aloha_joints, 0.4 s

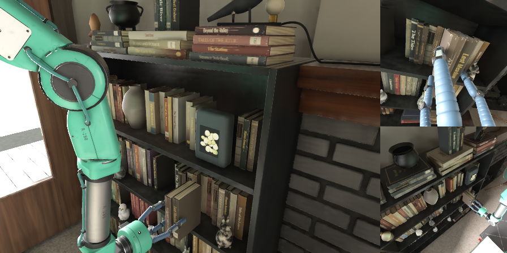R joints 33 48 73 67 -33 -93 -64, 651 -211 107, 100 0 -6, 6 -50 86, 85. Torso joints 242. Camera 162 -711 715, 71 61 -36, 65 -76 1
[0.578, 0.844, 1.277, 1.165, -0.583, -1.630, -1.122, 0.66, 0.242]

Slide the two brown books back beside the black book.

[0.400, 0.838, 1.325, 1.188, -0.409, -1.723, -1.129, 0.56, 0.242]
